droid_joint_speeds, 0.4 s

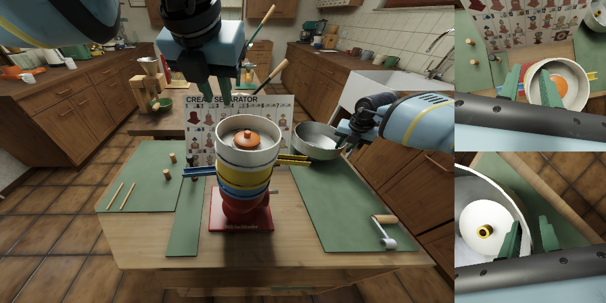R joints 123 43 -104 52 -92 72 45, 683 -477 883, 21 -16 -96, -57 -82 1, 28. L joints 147 21 -82 98 -85 90 59, 507 19 1167, 44 -16 -88, -35 -94 -1, 30. Torso joints 378. Base. Head 0 42. Camera 208 0 1287, 74 0 -67, 0 -100 0

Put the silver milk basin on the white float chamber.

[0.00, 0.00, 0.00, -0.01, 0.00, 0.00, 0.00, 1.00, -0.35, 0.55, 0.08, 0.20, -0.12, -0.46, -0.94, 0.73, 0.001, 0.000, 0.000, 0.000, 0.00, 0.00]
